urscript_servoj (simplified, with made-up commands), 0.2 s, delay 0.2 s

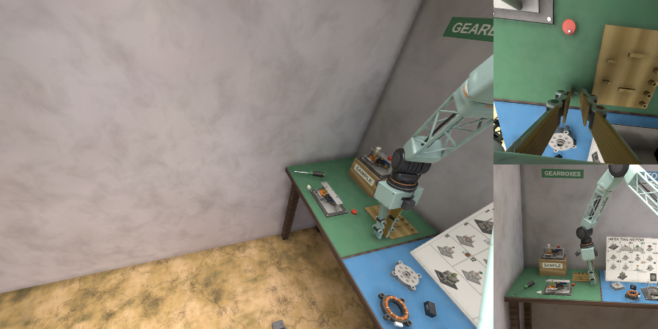R joints -4 48 105 -12 37 -28, 745 4 855, -15 -14 -98, 68 -74 0, 21. Torso joints 158. Camera 52 255 1598, 66 41 -63, 53 -85 0
servoj([-0.0657, 0.8406, 1.8321, -0.2136, 0.6390, -0.4964])
rq_move(224)
set_torso([0.158])

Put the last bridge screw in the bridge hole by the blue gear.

servoj([-0.0135, 0.7945, 1.9343, -0.0002, 0.4195, -0.7353])
